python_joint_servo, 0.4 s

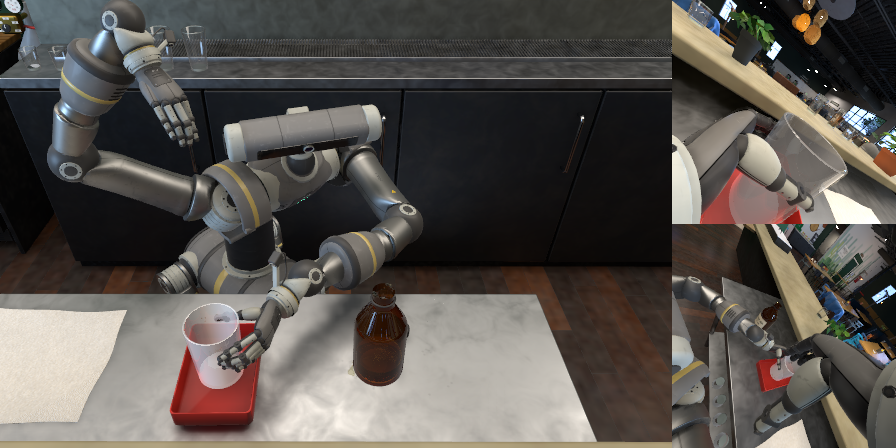R joints 91 129 34 101 -38 115 -147, 311 -301 380, 0 0 -100, 100 0 0, 81, tips 13 -10 103, 18 89 104, 3 90 105, -11 90 102, -24 88 86. L joints 129 -16 -82 80 -139 18 -56, 570 -430 114, -49 -86 -15, -86 50 -3, 81, tips 12 11 103, 17 -89 104, 3 -84 106, -11 -83 104, -23 -88 85. Torso joints 55. Camera 1132 -704 838, -56 55 -62, 71 71 0
right.servo_j([1.588, 2.252, 0.594, 1.756, -0.659, 2.013, -2.566])
right.gripper.move(0.081)
right.move_thumb(0.013, -0.010, 0.103)
right.move_index(0.018, 0.089, 0.104)
right.move_middle(0.003, 0.090, 0.105)
right.move_ring(-0.011, 0.090, 0.102)
right.move_little(-0.024, 0.088, 0.086)
left.servo_j([2.251, -0.273, -1.440, 1.397, -2.432, 0.319, -0.972])
left.gripper.move(0.081)
left.move_thumb(0.012, 0.011, 0.103)
left.move_index(0.017, -0.089, 0.104)
left.move_middle(0.003, -0.084, 0.106)
left.move_ring(-0.011, -0.083, 0.104)
left.move_little(-0.023, -0.088, 0.085)
torso.move(0.055)

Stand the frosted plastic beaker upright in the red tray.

left.servo_j([2.193, -0.273, -1.443, 1.394, -2.474, 0.308, -0.983])
left.gripper.move(0.071)
left.move_thumb(0.012, -0.017, 0.107)
left.move_index(0.016, -0.080, 0.107)
left.move_middle(0.004, -0.071, 0.106)
left.move_ring(-0.010, -0.080, 0.105)
left.move_little(-0.023, -0.087, 0.086)
